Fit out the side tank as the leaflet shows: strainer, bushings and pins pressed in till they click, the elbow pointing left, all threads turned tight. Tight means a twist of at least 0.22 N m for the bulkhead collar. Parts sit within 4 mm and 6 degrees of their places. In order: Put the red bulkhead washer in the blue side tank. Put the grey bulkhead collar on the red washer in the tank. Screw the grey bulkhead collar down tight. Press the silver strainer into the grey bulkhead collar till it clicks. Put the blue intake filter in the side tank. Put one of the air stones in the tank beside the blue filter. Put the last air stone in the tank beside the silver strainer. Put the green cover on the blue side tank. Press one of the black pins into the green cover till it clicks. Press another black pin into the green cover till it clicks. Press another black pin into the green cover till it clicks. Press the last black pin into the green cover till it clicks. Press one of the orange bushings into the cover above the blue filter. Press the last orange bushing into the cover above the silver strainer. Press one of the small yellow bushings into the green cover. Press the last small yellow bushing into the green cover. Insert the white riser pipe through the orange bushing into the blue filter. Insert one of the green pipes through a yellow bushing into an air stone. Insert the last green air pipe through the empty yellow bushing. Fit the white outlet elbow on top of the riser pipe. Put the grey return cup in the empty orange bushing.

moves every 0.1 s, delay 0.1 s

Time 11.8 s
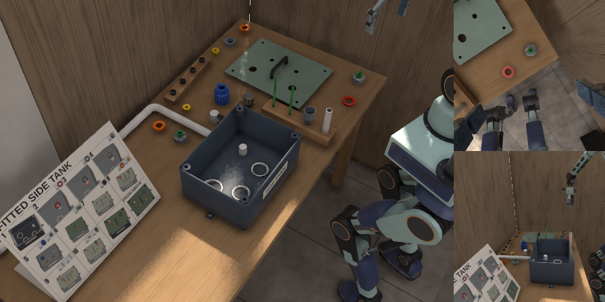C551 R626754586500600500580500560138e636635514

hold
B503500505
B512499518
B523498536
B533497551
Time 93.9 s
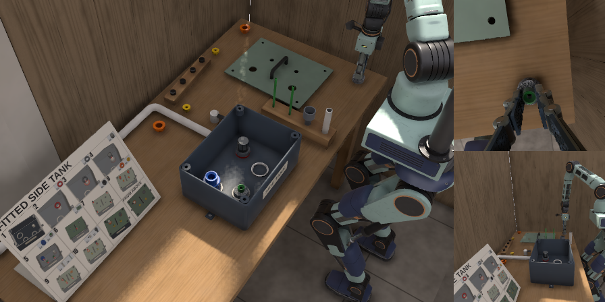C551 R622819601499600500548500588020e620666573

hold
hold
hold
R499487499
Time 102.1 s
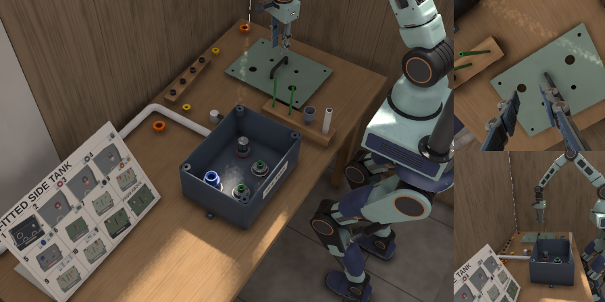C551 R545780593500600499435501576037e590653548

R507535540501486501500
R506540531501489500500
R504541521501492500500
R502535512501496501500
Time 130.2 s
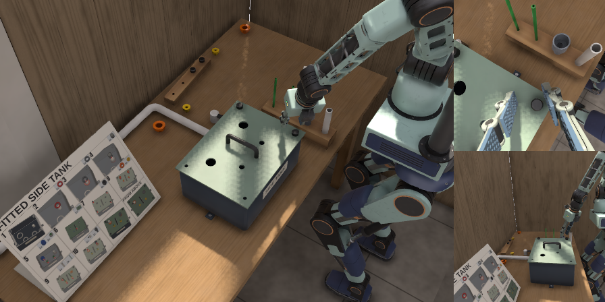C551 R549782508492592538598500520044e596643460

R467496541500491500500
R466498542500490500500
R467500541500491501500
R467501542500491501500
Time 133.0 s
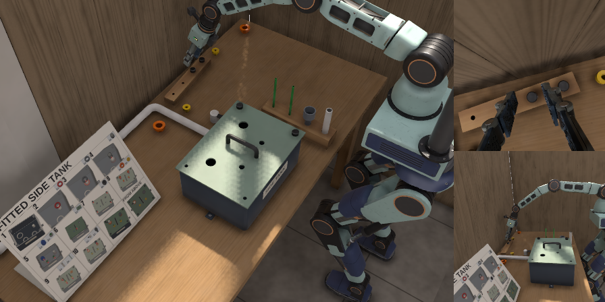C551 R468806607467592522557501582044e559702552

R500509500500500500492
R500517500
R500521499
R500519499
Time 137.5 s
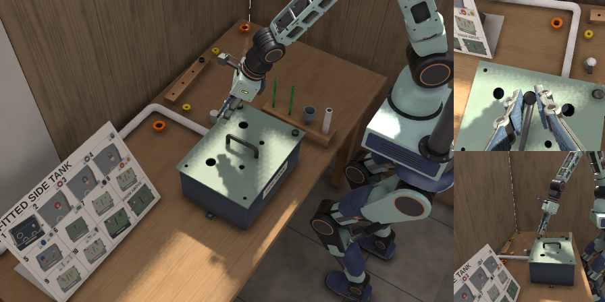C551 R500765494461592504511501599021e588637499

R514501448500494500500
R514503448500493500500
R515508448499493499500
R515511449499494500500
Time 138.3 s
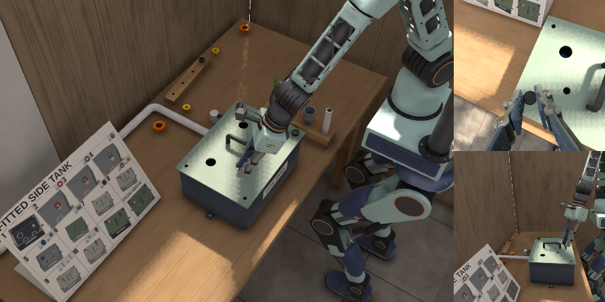C551 R513771449461592497492500600021e590640475

R503506489
R501502497
hold
hold
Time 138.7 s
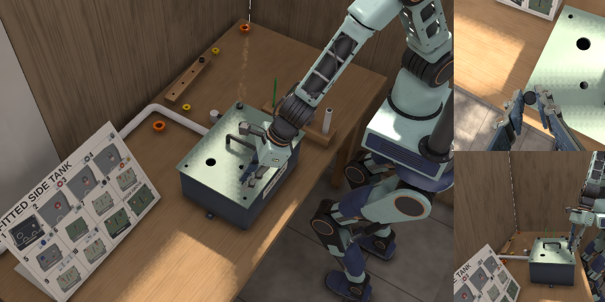C551 R514774445461592495490501600021e590640473

R500511500
R500521500
R499523500
R500519500
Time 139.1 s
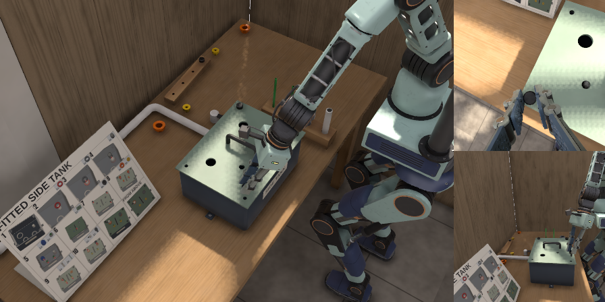C551 R514779445461592495490501600021e587644469

R500515500
R500513500
R500512500
R501512500
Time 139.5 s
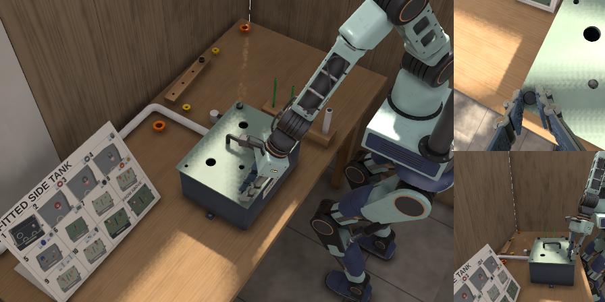C551 R514785445461592495490501600021e585647465

R501514500
R501515500
R501514500501500499500
hold
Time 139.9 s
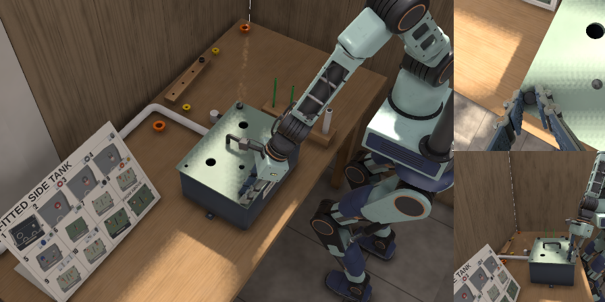C551 R513788445460592495490501600021e584649462

hold
R502504500
R502499500
R502497500
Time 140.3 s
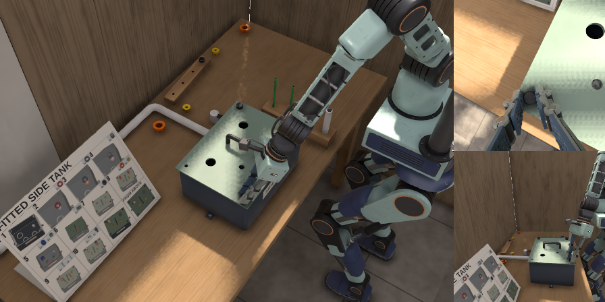C551 R513788445460592496491501600021e584649462

hold
hold
R502497500500499500514
hold
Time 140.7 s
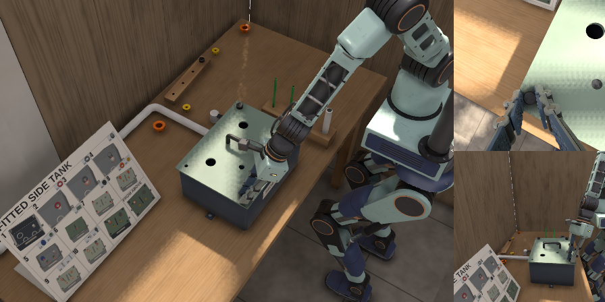C551 R513788445461592496490501600021e584649462

hold
hold
hold
hold
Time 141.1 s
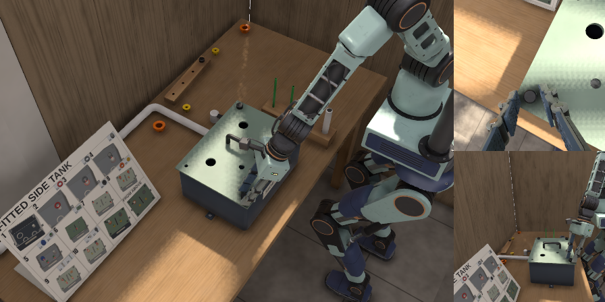C551 R514787445461592495490501599035e585648462

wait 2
R500489501
R499478504500501500509
R497472515500503500500
R494473527500504500500
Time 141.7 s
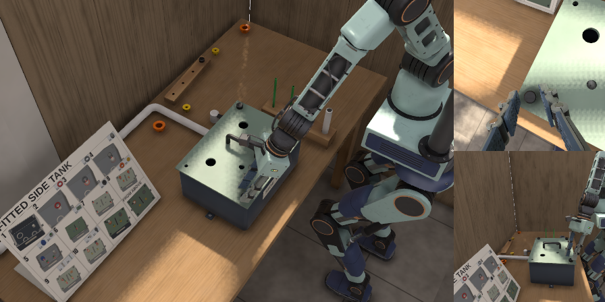C551 R514783446461592496490501600037e586645466

R491477538500505500500
R490482547500507500500
R489487551500508500500
R489491552500508500500
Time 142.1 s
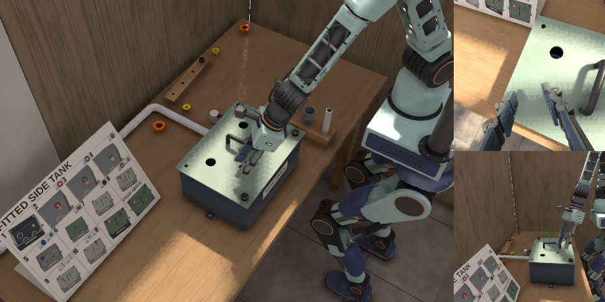C551 R510773461460592499498500600044e589639479

R489494552500508500500
R488495553500508500500
R488497553500507501500
R489499553501508501500
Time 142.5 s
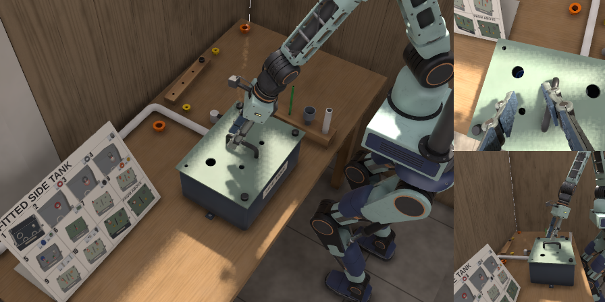C551 R505769484460592503510501599044e588637491

R489501553501508500500e492503525
R488502553500508500500e491505527
R488503555500508501500e491506525
R489504552501508501500
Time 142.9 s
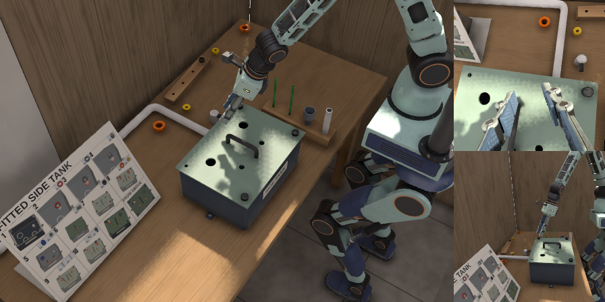C551 R500770510460591508523501597044e584639505

R489505553501508501500
R489507554500508500500
R489507553500508501500
R489508552501508501500
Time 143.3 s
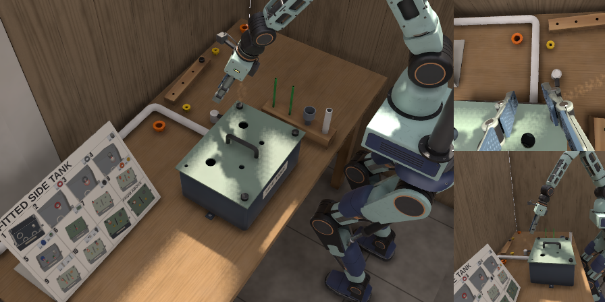C551 R495772530461591513533501594044e581643513

R489509551501507501500
R489511552501508500500
R490512552500508501500
R489513552501508501500
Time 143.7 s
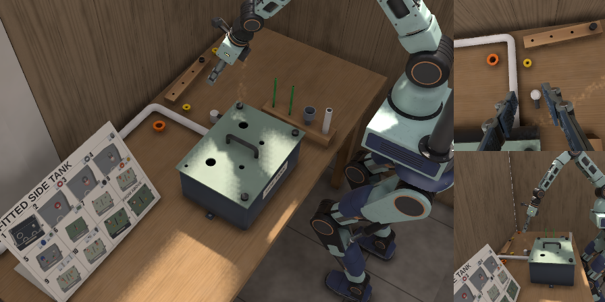C551 R491776553463591518544501590044e576649524

R489514552501508501500
R489516550501507501500
R490517550501507501500
R490518550500507501500
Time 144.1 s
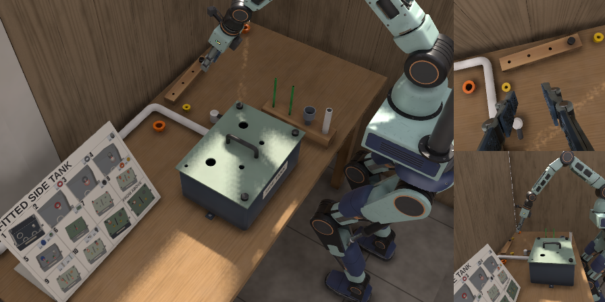C551 R486782575464591522554501584044e571659535

R489520549500507501500
R490522549501507501500
R490524546501507501500
R490525546501507501500
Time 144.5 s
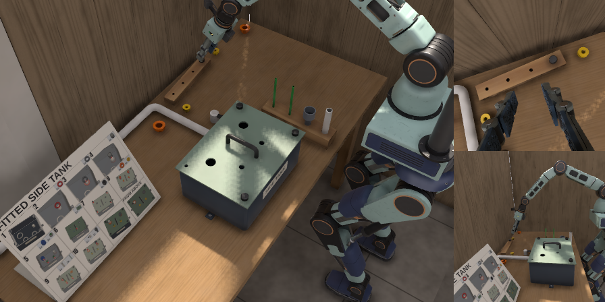C551 R481792599467591526563501577044e565678548

R490527544501507501500
R491526539501506501500
R493522529501505501500
R495515520
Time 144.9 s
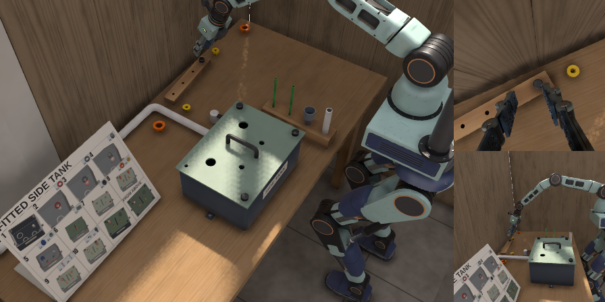C551 R478802616469591529570501572044e563694554

R497507509
R499502503
R499500499501501500500
hold
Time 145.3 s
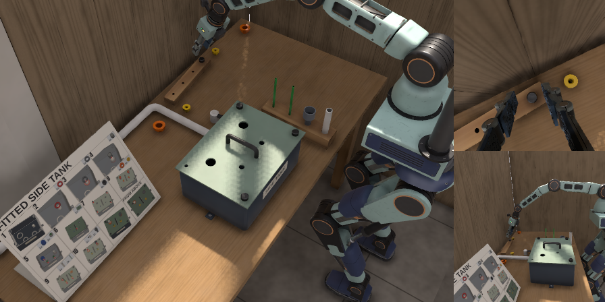C551 R476806621469590530571501570044e562702556

hold
R500508501500500500492
R500517500
R500521500
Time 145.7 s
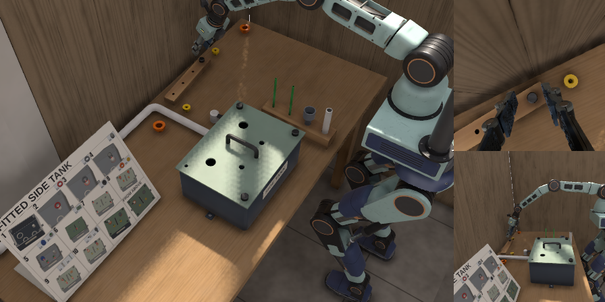C551 R476809621470590530572501569041e561705556

R499519500
R500516500
R500513500
R500507500
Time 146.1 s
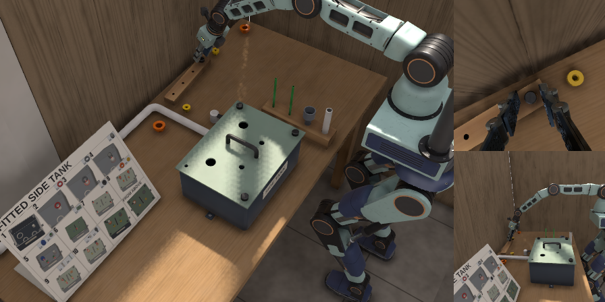C551 R476816621470590530572501569036e561710556

hold
hold
R500499500500500500464
R500500500
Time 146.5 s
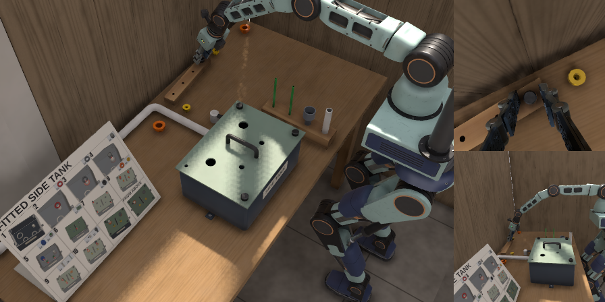C551 R476818621470590531572501569035e560711556

hold
hold
hold
hold
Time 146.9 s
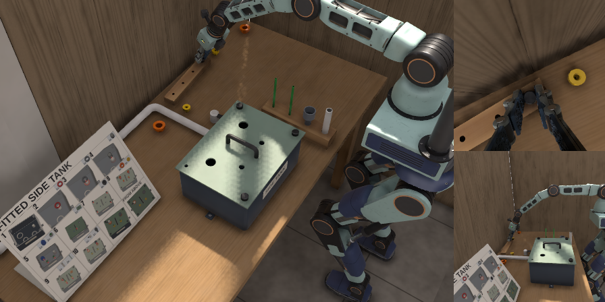C551 R476818621470590531572501569020e560711556

hold
hold
R500487500
R500475500
R500472499
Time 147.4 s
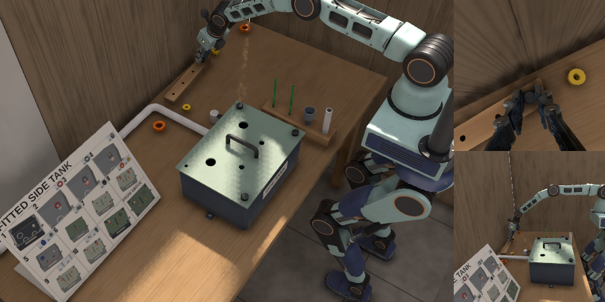C551 R476816621470590531572501569020e561710556

R500478495
R499481485500499500500
R499482473500498500500
R499482460500497500500
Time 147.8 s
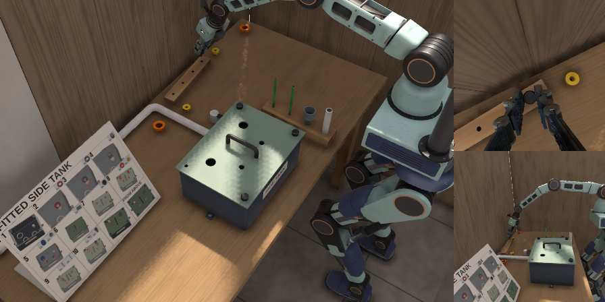C551 R476804616469590530571501570020e561695552

R499482453500497499500
R499483449500497499500
R498484448499497499500
R498485449499498499500e499473472
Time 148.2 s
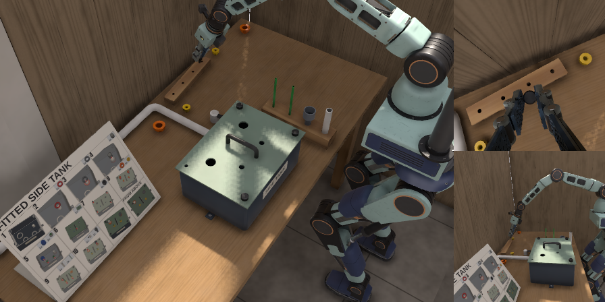C551 R475798599467590530568501573020e560682543

R498486448499497499500
R499487448500497499500
R498486448500497500500
R498486447500497500500
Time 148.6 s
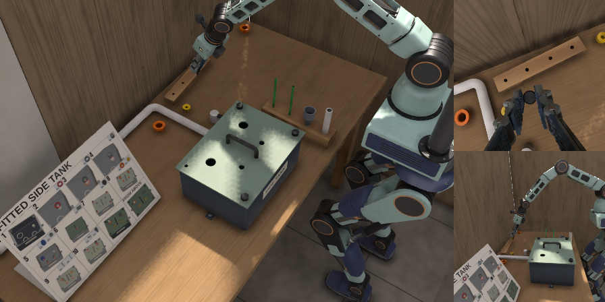C551 R475791576467590528565501576020e559671530

R498488448500497499500
R498489448499497499500
R499488448499497499500
R499488448500497500500
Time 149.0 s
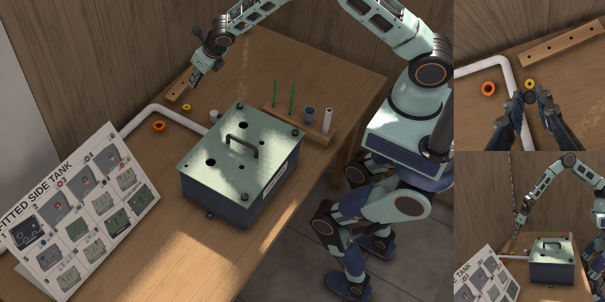C551 R474786553465590526562501579020e560663515

R498489447500497500500
R498490447500497499500
R498490448500497499500
R498491448500497500500
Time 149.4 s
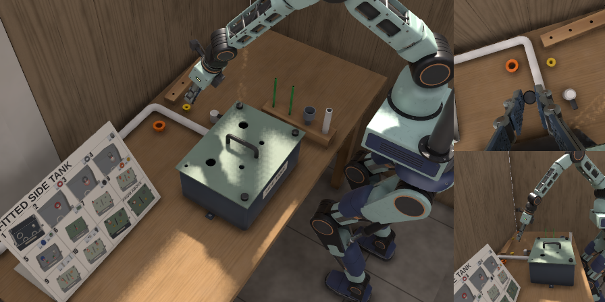C551 R474781531464590525558501581020e562658501

R498491447500497500500
R499491448500497500500
R498492447500497500500
R498493446500497500500e505499478
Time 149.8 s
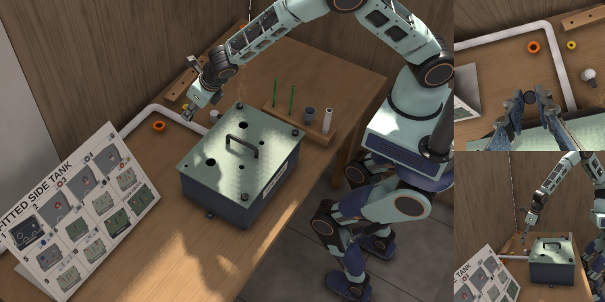C551 R473777508463590523554501584020e565656488

R498494447500497500500e504501481
R498495450499497500500e504503480
R499497452499497499500e503504479
R499498462500497500500e501504484
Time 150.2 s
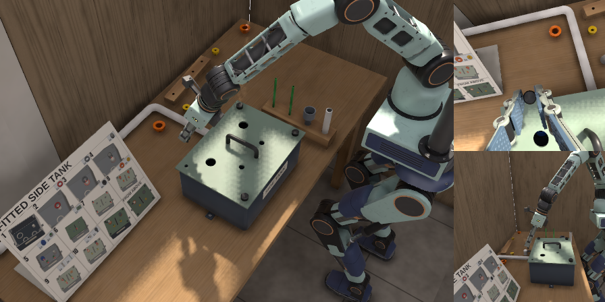C551 R472774485463590521551501586020e567656478

R499500475e501503490
R500500488e500502495
hold
hold
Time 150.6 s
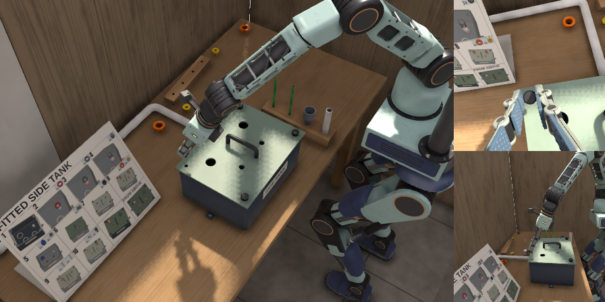C551 R472774473462590521548500588020e567658473

R500500500
R500502500
R499511500
R499520500
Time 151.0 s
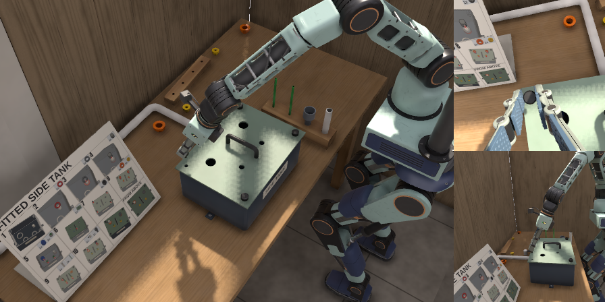C551 R472774473462590520548501588020e567658473

R500523500
R500519499
R500515500
R500513500
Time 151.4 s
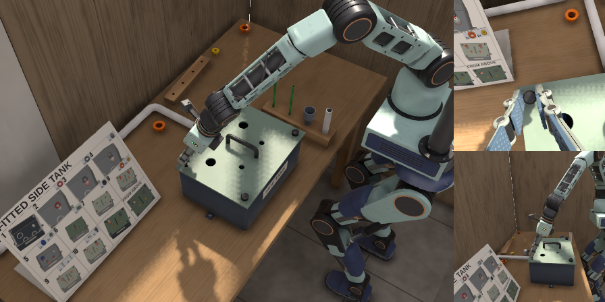C551 R472783473462590520548500588020e564662471

R500513500
R500512500
R500514500
R500516500
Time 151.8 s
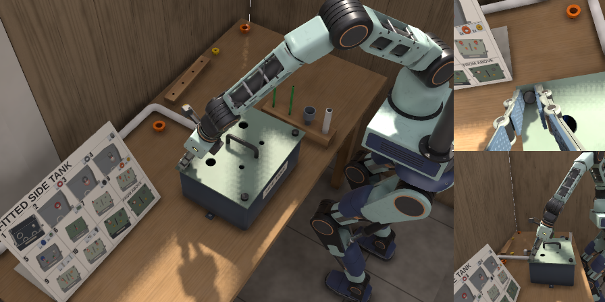C551 R472787473462590520548501587020e563665469

R500515500
hold
hold
R501504500
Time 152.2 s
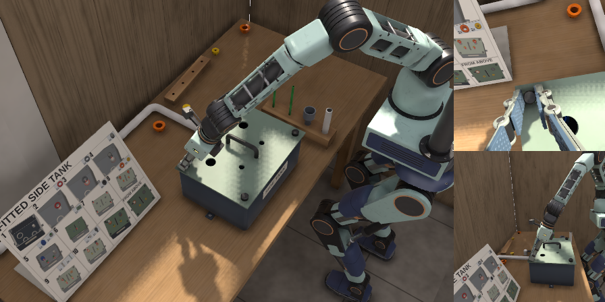C551 R472788473461590521548501588020e562666469

R501499500
R501497500
hold
hold
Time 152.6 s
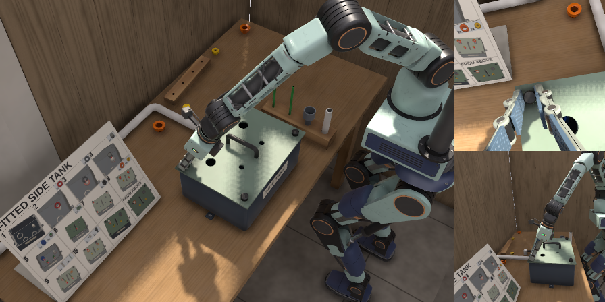C551 R472788473462590520548501588020e562665469

R501497500500500499515
hold
hold
R500500499
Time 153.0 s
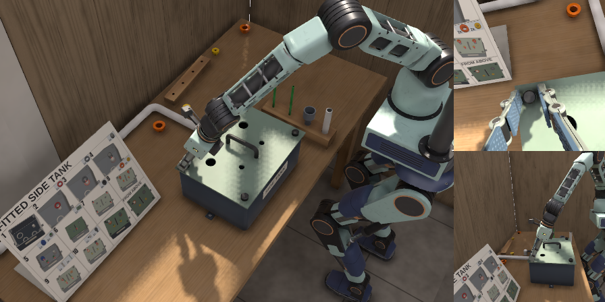C551 R472787473462590520548500588035e562665470

hold
hold
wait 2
R499492501
R498484503500499500528
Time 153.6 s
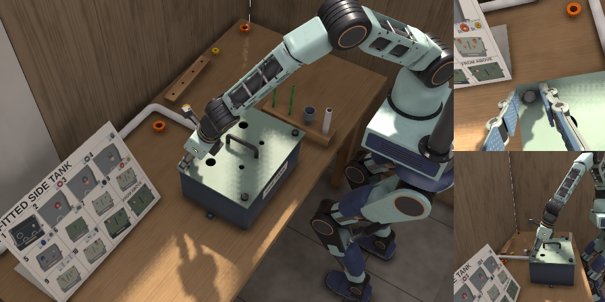C551 R472787473463591520548500588035e562665470

R495483513500496500500
R490487525500493500500
R484494537499489499500
R480498546499487499500
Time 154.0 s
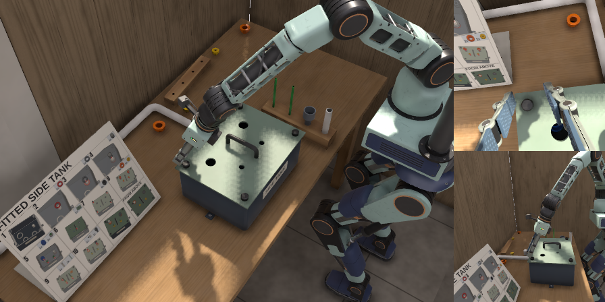C551 R470781478461590518543500590057e563661476

R478503551499485499500
R479508550500485499500
R479512550500485500500
R479516549499485500500
